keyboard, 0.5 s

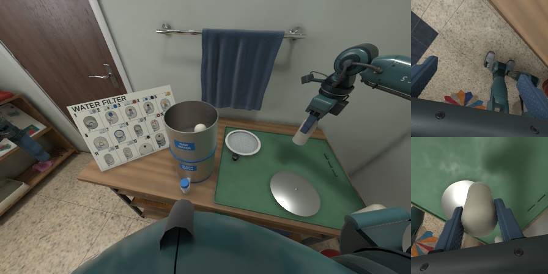R 354 310 365, 0 100 1, 79 -1 61, 41. L -439 261 181, -1 100 1, 95 0 31, 110. Base. Head -8 45. Camera 565, 0 70 71, 100 0 0

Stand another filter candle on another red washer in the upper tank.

R> a108 r52 q45 x10
